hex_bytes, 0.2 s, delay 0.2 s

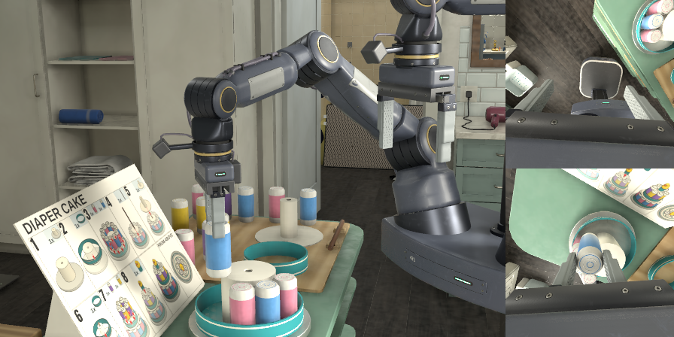R -72 361 1096, 0 100 0, -26 0 97, 40. L 234 200 968, 0 100 0, -50 0 87, 110. Base. Camera 576, 0 23 97, 100 2 0

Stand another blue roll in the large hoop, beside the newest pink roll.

8047FF922800800800B51800800800800800800000800800800
